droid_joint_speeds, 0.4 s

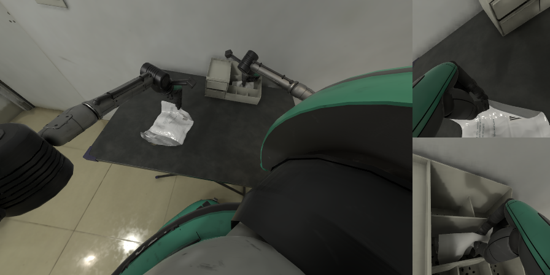R joints 21 66 -16 84 20 -75 88, 494 -627 830, 12 -14 -98, 22 -96 16, 0, tips 12 37 123, 17 52 125, 7 44 67, -10 42 58, -22 40 53. L joints 82 -16 -92 45 69 -49 25, 533 -245 826, -11 -2 -99, -73 68 7, 0, tips 13 -41 125, 16 -53 126, 6 -45 63, -10 -43 56, -22 -42 51. Torso joints 237. Camera 116 -46 1275, 40 -38 -84, -59 -80 8

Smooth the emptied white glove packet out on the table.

[-0.09, 0.16, 0.13, 0.18, 0.15, -0.09, -0.04, 0.91, -0.001, -0.021, 0.005, -0.004, 0.029, 0.003, 0.000, -0.001, 0.008, 0.000, -0.002, 0.010, -0.001, -0.001, 0.013, 0.00, 0.00, 0.00, 0.00, 0.00, 0.00, 0.00, 1.00, 0.000, 0.000, 0.000, 0.000, 0.000, 0.000, 0.000, 0.000, 0.000, 0.000, 0.000, 0.000, 0.000, 0.000, 0.000, 0.000]
